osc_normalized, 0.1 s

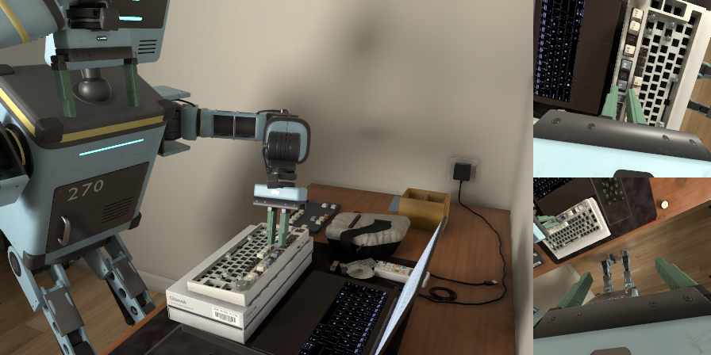R 400 -149 1216, 1 0 -100, 0 -100 0, 110. L 547 140 885, 10 -29 -95, -98 -17 -5, 16. Base. Camera 1073 -561 1319, -59 75 -31, 79 61 -2

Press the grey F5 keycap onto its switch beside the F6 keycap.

[0.000, 0.000, 0.000, 0.000, 0.000, 0.000, -1.00, 0.002, 0.000, -0.013, 0.002, -0.006, 0.006, 0.73, 0.000, 0.000, 0.000]
